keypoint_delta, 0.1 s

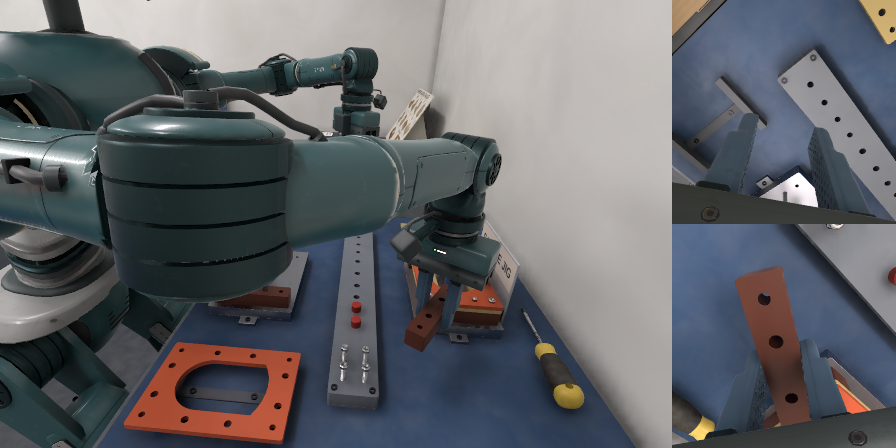R 147 311 381, 1 100 0, -79 1 61, 25. L 48 224 783, 0 100 0, 55 0 -83, 40. Base. Camera 1202, 2 43 90, 100 -4 0

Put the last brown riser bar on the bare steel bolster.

R474488533475501513520500487 L500500500 B500500500
